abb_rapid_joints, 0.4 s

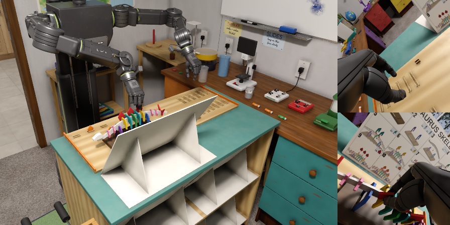R joints 97 16 -115 97 49 -68 103, 560 -3 140, 8 0 -100, 99 -10 8, 0, tips 13 27 105, 14 43 105, 5 37 56, -9 35 49, -18 34 45. L joints 81 75 -88 113 59 -57 47, 517 340 176, 0 0 -100, -100 0 0, 18, tips 12 -18 105, 13 -61 106, 5 -36 62, -8 -33 56, -18 -33 50. Torso joints 738. Base. Camera 1406 -574 721, -65 57 -51, 64 77 4
T_ROB_R: MoveAbsJ [96.9,16.0,-115.1,97.2,49.2,-68.4,102.8], vmax, fine, tool0;
T_ROB_R: g_MoveTo 0.3;
T_ROB_R: Set_thumb [12.7,27.3,105.0];
T_ROB_R: Set_index [14.2,43.0,105.4];
T_ROB_R: Set_middle [5.2,37.4,56.0];
T_ROB_R: Set_ring [-8.6,35.4,49.5];
T_ROB_R: Set_little [-18.2,33.9,45.0];
T_ROB_L: MoveAbsJ [80.7,75.3,-87.7,112.7,59.0,-57.0,46.5], vmax, fine, tool0;
T_ROB_L: g_MoveTo 17.8;
T_ROB_L: Set_thumb [12.5,-18.1,104.7];
T_ROB_L: Set_index [12.5,-60.7,105.6];
T_ROB_L: Set_middle [5.5,-36.4,62.2];
T_ROB_L: Set_ring [-8.1,-33.4,55.7];
T_ROB_L: Set_little [-17.8,-33.0,50.2];
Set_torso [738.3];
Set_base [0.0,0.0,0.0];

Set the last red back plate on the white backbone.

T_ROB_R: MoveAbsJ [101.4,20.7,-113.7,103.4,52.5,-69.9,100.1], vmax, fine, tool0;
T_ROB_R: g_MoveTo 21.8;
T_ROB_R: Set_thumb [12.7,14.6,104.5];
T_ROB_R: Set_index [11.9,62.5,104.5];
T_ROB_R: Set_middle [5.2,36.4,60.0];
T_ROB_R: Set_ring [-8.6,35.4,52.7];
T_ROB_R: Set_little [-18.2,33.9,47.0];
T_ROB_L: MoveAbsJ [80.6,75.3,-87.7,112.7,58.9,-57.0,46.6], vmax, fine, tool0;
T_ROB_L: g_MoveTo 18.0;
T_ROB_L: Set_thumb [12.5,-17.7,104.7];
T_ROB_L: Set_index [12.1,-61.2,105.5];
T_ROB_L: Set_middle [5.5,-36.5,62.4];
T_ROB_L: Set_ring [-8.2,-33.3,55.7];
T_ROB_L: Set_little [-17.6,-32.6,50.0];
Set_base [0.1,-0.2,0.0];
